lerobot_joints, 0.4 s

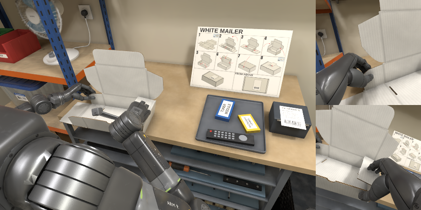R joints 19 33 -40 135 3 -74 63, 421 -87 932, 33 33 -88, 94 -6 33, 75, tips 16 6 125, 21 93 126, 4 100 125, -13 96 121, -28 95 107. L joints 16 43 -26 103 40 -17 33, 542 188 905, 47 -57 -67, -82 -2 -57, 0, tips 17 -44 123, 23 -59 125, 6 -52 125, -11 -48 119, -28 -53 110. Torso joints 309. Base. Camera -97 -415 1470, 72 31 -62, 34 -94 -7
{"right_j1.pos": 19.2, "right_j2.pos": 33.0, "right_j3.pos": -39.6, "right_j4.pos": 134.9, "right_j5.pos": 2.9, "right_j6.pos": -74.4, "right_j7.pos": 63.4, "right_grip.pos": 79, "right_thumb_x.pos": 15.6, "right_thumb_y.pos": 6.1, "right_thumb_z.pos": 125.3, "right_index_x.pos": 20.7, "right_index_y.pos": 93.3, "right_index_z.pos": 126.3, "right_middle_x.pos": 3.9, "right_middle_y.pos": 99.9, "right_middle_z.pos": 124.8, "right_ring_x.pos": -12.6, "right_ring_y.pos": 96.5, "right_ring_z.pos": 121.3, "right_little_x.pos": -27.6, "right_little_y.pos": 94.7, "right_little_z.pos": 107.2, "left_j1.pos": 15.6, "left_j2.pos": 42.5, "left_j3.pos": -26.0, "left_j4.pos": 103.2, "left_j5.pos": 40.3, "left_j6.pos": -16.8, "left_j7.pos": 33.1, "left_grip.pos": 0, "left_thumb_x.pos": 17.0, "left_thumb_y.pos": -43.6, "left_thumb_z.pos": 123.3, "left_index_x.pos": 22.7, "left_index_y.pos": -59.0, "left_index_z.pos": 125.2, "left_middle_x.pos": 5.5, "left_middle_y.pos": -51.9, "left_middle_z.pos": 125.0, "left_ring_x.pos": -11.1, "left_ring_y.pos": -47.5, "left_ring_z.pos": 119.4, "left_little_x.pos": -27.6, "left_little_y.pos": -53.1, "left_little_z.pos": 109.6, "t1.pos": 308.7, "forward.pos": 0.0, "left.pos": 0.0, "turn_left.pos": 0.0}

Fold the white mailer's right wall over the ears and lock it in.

{"right_j1.pos": 19.4, "right_j2.pos": 32.7, "right_j3.pos": -39.5, "right_j4.pos": 133.7, "right_j5.pos": 3.1, "right_j6.pos": -73.5, "right_j7.pos": 63.4, "right_grip.pos": 36, "right_thumb_x.pos": 15.9, "right_thumb_y.pos": 24.5, "right_thumb_z.pos": 123.7, "right_index_x.pos": 20.7, "right_index_y.pos": 78.3, "right_index_z.pos": 126.2, "right_middle_x.pos": 4.0, "right_middle_y.pos": 82.0, "right_middle_z.pos": 125.2, "right_ring_x.pos": -12.4, "right_ring_y.pos": 86.7, "right_ring_z.pos": 121.2, "right_little_x.pos": -27.5, "right_little_y.pos": 88.4, "right_little_z.pos": 108.8, "left_j1.pos": 15.6, "left_j2.pos": 42.4, "left_j3.pos": -26.0, "left_j4.pos": 103.2, "left_j5.pos": 40.2, "left_j6.pos": -16.5, "left_j7.pos": 32.9, "left_grip.pos": 0, "left_thumb_x.pos": 8.6, "left_thumb_y.pos": -69.4, "left_thumb_z.pos": 109.3, "left_index_x.pos": 20.3, "left_index_y.pos": -40.0, "left_index_z.pos": 116.7, "left_middle_x.pos": 4.9, "left_middle_y.pos": -42.1, "left_middle_z.pos": 119.4, "left_ring_x.pos": -10.7, "left_ring_y.pos": -43.3, "left_ring_z.pos": 116.9, "left_little_x.pos": -27.5, "left_little_y.pos": -53.1, "left_little_z.pos": 109.6, "t1.pos": 308.6, "forward.pos": -0.1, "left.pos": 0.0, "turn_left.pos": 0.0}
